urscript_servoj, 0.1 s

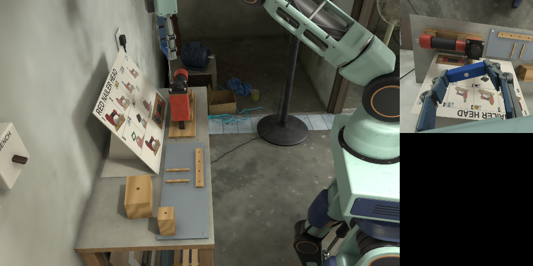R joints 17 55 -33 44 26 86 107, 605 -315 325, 0 0 -100, -56 83 0, 75. Torso joints 437. Base. Camera 293 633 783, 17 -75 -64, -98 -19 -4
servoj([0.2904, 0.9562, -0.5719, 0.7688, 0.4587, 1.5078, 1.8749])
rq_move(117)
set_torso([0.437])
set_base([0.000, 0.000, 0.0000])

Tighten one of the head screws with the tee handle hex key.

servoj([0.2767, 0.9674, -0.6000, 0.7817, 0.4840, 1.4944, 2.0678])
rq_move(135)
set_base([0.000, 0.000, -0.0002])
